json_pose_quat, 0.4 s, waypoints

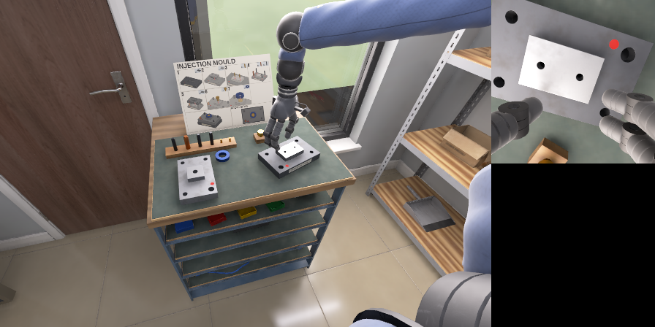R 736 -365 100, 0 0 -100, -48 88 0, 60, tips 0 -43 177, 15 39 178, -15 40 178. Camera 135 -33 619, 69 -22 -69, -31 -95 0
{"arm": {"position": [0.736, -0.365, 0.100], "rotation": [0.000, 0.247, -0.969, -0.001], "gripper": 0.060, "thumb": [0.000, -0.043, 0.177], "index": [0.015, 0.039, 0.178], "middle": [-0.015, 0.040, 0.178]}}

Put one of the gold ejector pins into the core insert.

{"arm": {"position": [0.769, -0.324, 0.116], "rotation": [-0.001, 0.400, -0.916, -0.001], "gripper": 0.024, "thumb": [0.000, -0.024, 0.177], "index": [0.015, 0.020, 0.178], "middle": [-0.015, 0.020, 0.178]}}
